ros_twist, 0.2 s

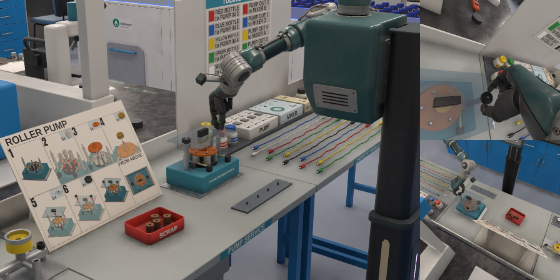R 545 -174 164, -1 0 -100, 84 -54 0, 17, tips 14 25 124, 15 69 125, 7 45 64, -10 41 57, -22 42 52. Base. Camera -528 1342 768, 55 -76 -33, -81 -59 0

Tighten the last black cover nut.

twist: {linear: {x: 0.001, y: 0.003, z: -0.001}, angular: {x: 0.03, y: 0.04, z: 1.99}}
gripper: {position: 0.019}
thumb: {thumb_x: 0.000, thumb_y: 0.000, thumb_z: 0.000}
index: {index_x: 0.000, index_y: -0.005, index_z: 0.000}
middle: {middle_x: 0.000, middle_y: -0.007, middle_z: 0.020}
ring: {ring_x: 0.000, ring_y: -0.002, ring_z: 0.019}
little: {little_x: 0.005, little_y: -0.015, little_z: 0.012}
cmd_vel: {linear: {x: 0.000, y: 0.000}, angular: {z: 0.00}}
